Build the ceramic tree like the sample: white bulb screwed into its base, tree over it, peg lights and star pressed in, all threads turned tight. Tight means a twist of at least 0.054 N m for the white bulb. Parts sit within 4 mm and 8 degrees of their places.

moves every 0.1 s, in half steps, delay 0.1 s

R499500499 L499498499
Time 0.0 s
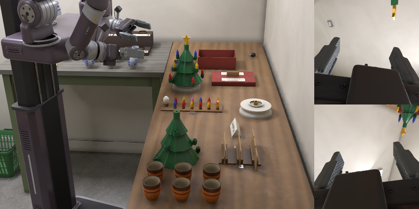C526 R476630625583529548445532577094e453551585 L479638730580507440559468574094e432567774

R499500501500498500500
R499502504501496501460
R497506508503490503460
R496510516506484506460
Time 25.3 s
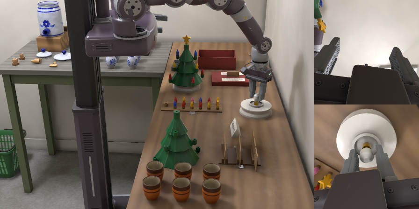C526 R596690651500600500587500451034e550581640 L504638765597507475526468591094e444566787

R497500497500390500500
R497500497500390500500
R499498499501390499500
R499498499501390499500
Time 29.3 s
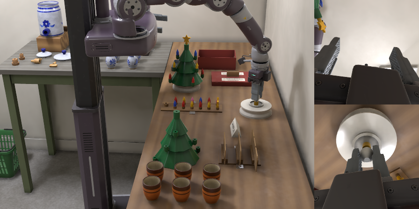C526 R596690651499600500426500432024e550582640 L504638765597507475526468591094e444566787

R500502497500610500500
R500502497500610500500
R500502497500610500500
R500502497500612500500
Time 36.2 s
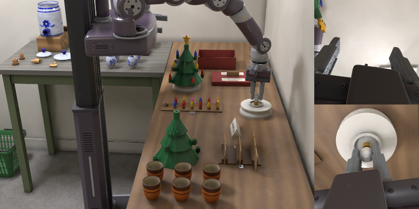C526 R596690651500600500589500455024e549582640 L504638765597507475526468591094e444567788

R499500499500604500500
R499500499500604500500
R499500499500604500500
R499500499500606500500
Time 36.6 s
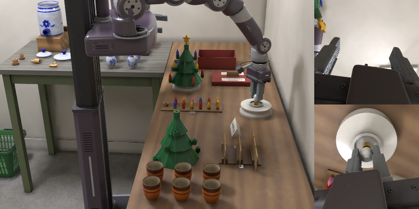C526 R596690651500600500533500406024e549582640 L504638765597507475526468591094e444567788

R499500499500604500500
R499500499500604500500
R499500499500604500500
R499500499500604500500
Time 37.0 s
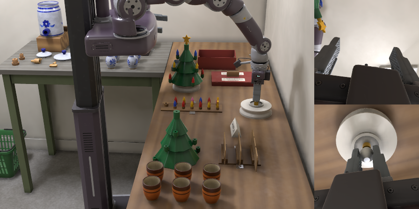C526 R596690651500600500459500409024e549582640 L504638765597507475526468591094e444567788

R499500499500604500500
R499500499500604500500
R499500499500604500500
R499500499500606500500
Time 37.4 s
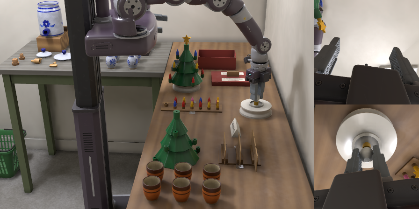C526 R596690651500600500407500463025e549583640 L504638765597507475526468591094e444567788

R500500497500606500508
R500500497500604500500
R500500497500604500500
R499500499500592500500
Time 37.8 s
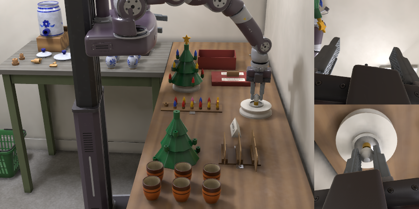C526 R596691651500600500407500537025e549583640 L504638765597507475526468591094e444567788

R499500499500568500500
R499500499500540500500
R499498499500518500500
R499498499500506500510
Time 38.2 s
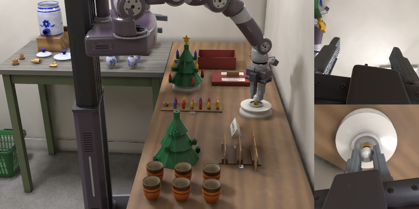C526 R596691651499600500431500572025e549583640 L504638765597507475526468591094e444567788

hold
hold
hold
R497498497501476499500
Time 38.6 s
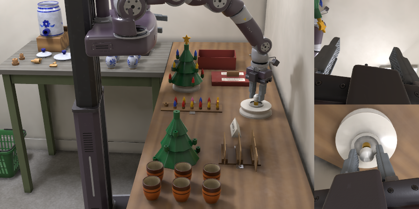C526 R596691651499600500432500573035e549583640 L504638765597507475526468591094e444567788

R497498497501434499500
R500498497500402500500
R500498497500392500500
R499496499501390499500
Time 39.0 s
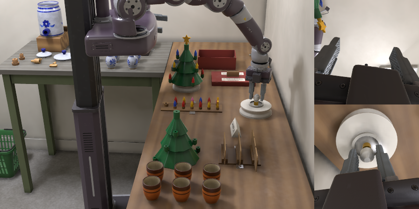C526 R596691651500600500402500521035e549583640 L504638765597507475526468591094e444567788

R499496499501392499500
R499498499500392500500
R499498499500390500500
R499498499500390500500
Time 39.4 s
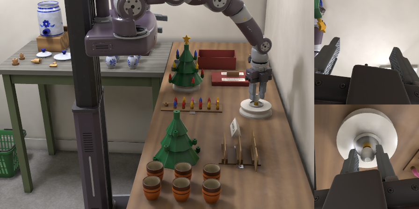C526 R596690651500600500417500444035e549583640 L504638765597507475526468591094e444567788

R497498497500392500500
R497498497500392500500
R499498499501390499500
R499498499501390499500
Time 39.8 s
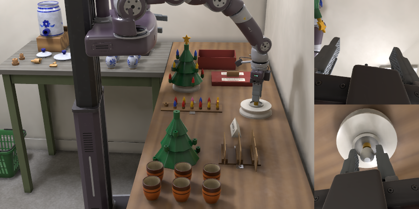C526 R596690651500600500482500402035e549582640 L504638765597507475526468591094e444567788

R499498499500392500500e503498500
R499500499500406500500
R497500497500430500500
R497498497500460500500
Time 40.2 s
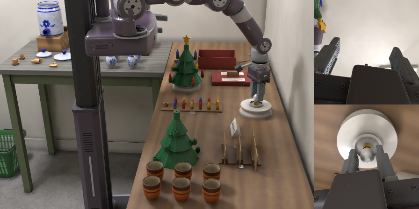C526 R596690651500600500547500412035e549582640 L504638765597507475526468591094e444567788

R499498499500484500500
R499498499500496500500
hold
hold
R499476499 L507492490501502499500
